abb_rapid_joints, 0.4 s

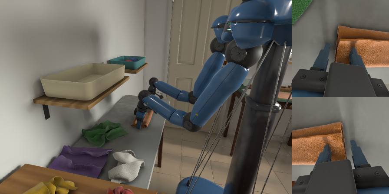R joints 16 11 96 14 -101 -13, 526 -286 22, 18 19 -97, 4 -98 -19, 50. L joints -29 18 87 5 -91 29, 522 -54 21, 17 -19 -97, -3 -98 19, 49. Torso joints 660. Base. Camera 280 887 577, 20 -92 -35, -97 -22 2
T_ROB_R: MoveAbsJ [15.6,11.5,96.3,13.6,-100.5,-13.4], vmax, fine, tool0;
T_ROB_R: g_MoveTo 49.5;
T_ROB_L: MoveAbsJ [-29.4,18.0,87.0,4.6,-90.8,29.2], vmax, fine, tool0;
T_ROB_L: g_MoveTo 49.4;
Set_torso [660.3];
Set_base [0.0,0.0,0.0];

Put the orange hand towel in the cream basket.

T_ROB_R: MoveAbsJ [15.7,11.6,95.4,13.9,-100.1,-13.6], vmax, fine, tool0;
T_ROB_L: MoveAbsJ [-29.3,18.2,86.0,4.9,-90.3,29.1], vmax, fine, tool0;
Set_base [0.0,0.2,0.0];
